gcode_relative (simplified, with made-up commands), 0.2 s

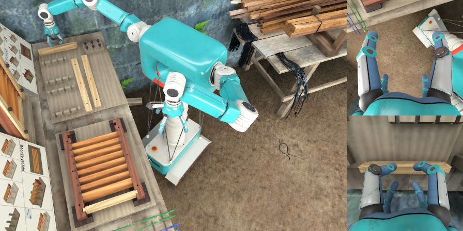R 252 -794 85, 1 1 -100, 27 -96 -1, 50, tips 0 -32 123, 32 0 123, 0 32 123, -32 0 123. L 414 236 343, 0 0 -100, 0 -100 0, 126, tips 0 73 123, 73 0 123, 0 -73 123, -73 0 123. Base. Camera 943 583 1253, -49 -32 -81, -61 79 6

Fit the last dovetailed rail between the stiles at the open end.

T1 G91 G1 X-1.7 Y-2.0 Z-0.4 A0.0 B0.0 C0.0 S50.2
